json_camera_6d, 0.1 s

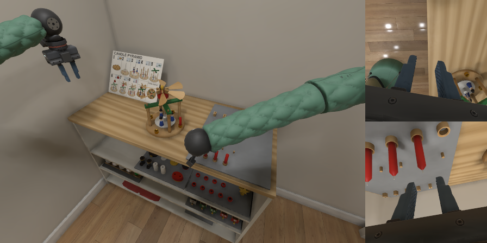R 107 90 709, 28 12 95, -92 -26 30, 32. L -485 -196 722, 0 76 65, 63 -50 59, 31. Base. Head 11 40. Camera 640, 0 -76 -65
{"right": {"position": [0.107, 0.090, 0.709], "rotation": [-0.286, 0.957, -0.035, -0.916, -0.263, 0.301], "gripper": 0.032}, "left": {"position": [-0.485, -0.196, 0.722], "rotation": [-0.776, -0.409, 0.481, 0.631, -0.502, 0.591], "gripper": 0.031}, "base": [0.000, 0.000, 0.000], "head": [0.196, 0.695]}

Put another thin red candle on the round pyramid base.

{"right": {"position": [0.108, 0.095, 0.711], "rotation": [-0.288, 0.957, -0.033, -0.914, -0.265, 0.309], "gripper": 0.032}, "left": {"position": [-0.485, -0.196, 0.722], "rotation": [-0.776, -0.408, 0.481, 0.631, -0.502, 0.591], "gripper": 0.031}, "base": [0.000, 0.000, 0.000], "head": [0.195, 0.695]}
